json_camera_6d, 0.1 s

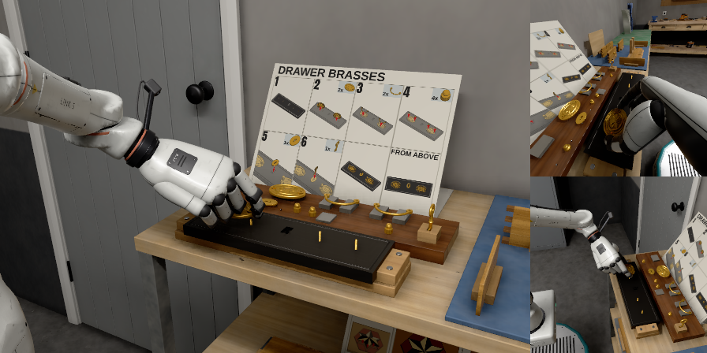R -57 53 950, 33 55 77, 86 16 -48, 47, tips 21 19 176, 22 112 178, 9 64 89, -14 61 79, -31 60 72. Base. Camera 471, -3 -93 -37
{"arm": {"position": [-0.057, 0.053, 0.950], "rotation": [0.383, -0.823, 0.419, 0.863, 0.158, -0.479], "gripper": 0.047, "thumb": [0.021, 0.019, 0.176], "index": [0.022, 0.112, 0.178], "middle": [0.009, 0.064, 0.089], "ring": [-0.014, 0.061, 0.079], "little": [-0.031, 0.060, 0.072]}, "base": [0.000, 0.000, 0.000]}

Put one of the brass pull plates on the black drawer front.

{"arm": {"position": [-0.057, 0.056, 0.951], "rotation": [0.384, -0.823, 0.419, 0.863, 0.158, -0.479], "gripper": 0.032, "thumb": [0.023, 0.046, 0.172], "index": [0.024, 0.086, 0.174], "middle": [0.009, 0.064, 0.089], "ring": [-0.014, 0.062, 0.079], "little": [-0.031, 0.060, 0.072]}, "base": [0.000, 0.000, 0.001]}
